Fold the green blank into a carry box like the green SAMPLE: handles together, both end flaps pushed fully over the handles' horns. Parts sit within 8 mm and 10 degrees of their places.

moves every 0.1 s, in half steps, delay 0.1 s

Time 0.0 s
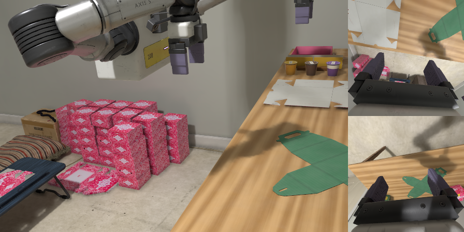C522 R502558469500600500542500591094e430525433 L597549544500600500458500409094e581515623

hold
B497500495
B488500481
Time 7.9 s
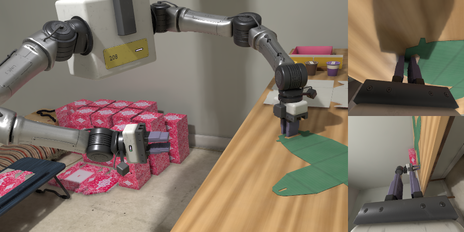C522 R485605464600500491500600500020e366569460 L576627505500600500539500408013e559557581

L483496523500508500500
L473494540500516500500
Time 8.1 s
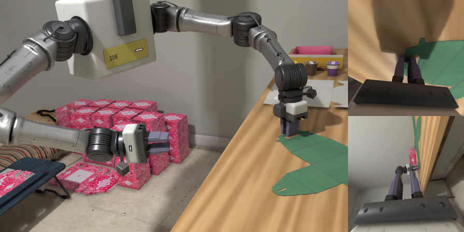C522 R485605464600500491500600500020e366569460 L575627505500600500538500408012e560556582

L466496550500522500500
L463498554500524500500
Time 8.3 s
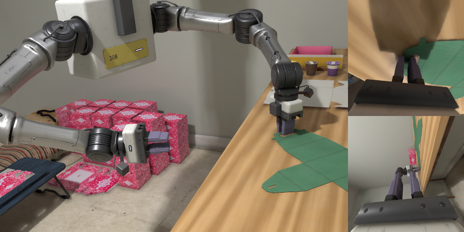C522 R485605464600500491500600500020e366569460 L573627509500600500534500406013e562554586

L463500550500524500500
L466500547500524500500
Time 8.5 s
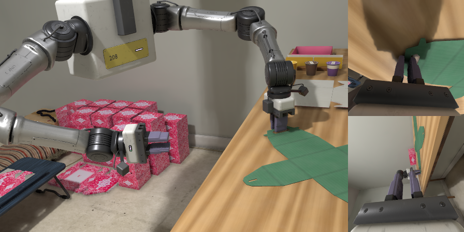C522 R485605465600500491500600500020e366569460 L569627515500600500525500403013e565553592

L468500544500524500500
L472500542500524500500e514486532
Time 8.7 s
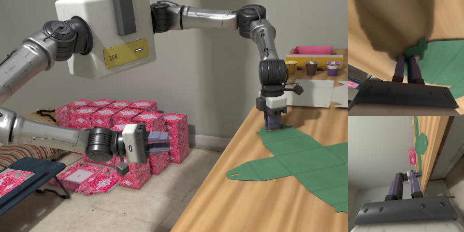C522 R485605465600500491500600500020e366569460 L566627518500600500519500402013e567552596

L474500538502526501500
L477500535502524501500
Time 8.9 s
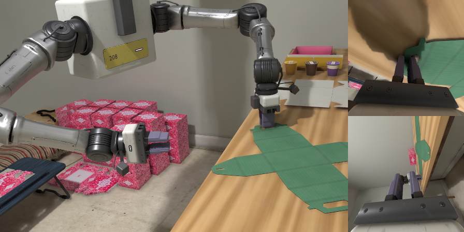C522 R485605464600500491500600500020e366569460 L562627524501600500508500400013e569551600

R502500501 L478498531499524502500
R506514502 L480500527499524502500
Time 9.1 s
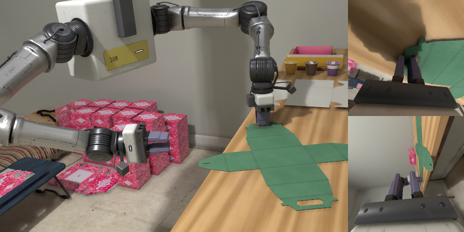C522 R485605465600500491500600500020e365570460 L560627528500600500499500400013e570550603

R512526507 L484500525500524500500
R521538513e531522498 L485500524501524498500
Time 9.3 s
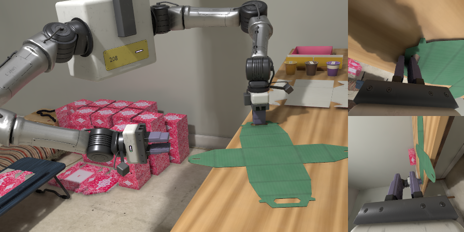C522 R485606465600500491500600500020e366570459 L557627531500600499490499401013e571550606

R524548515 L486500519502524501500
R527554514 L488500516502524501500
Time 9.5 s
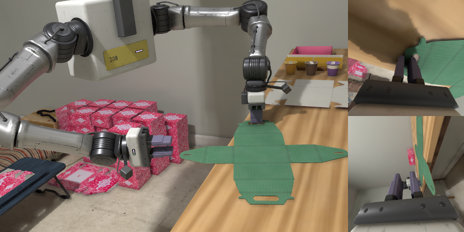C522 R487609466600500491500600500020e369573459 L556627533500600500481500402013e571549607

R527556514 L491502513500524500500
R525552516 L491500509500522500500
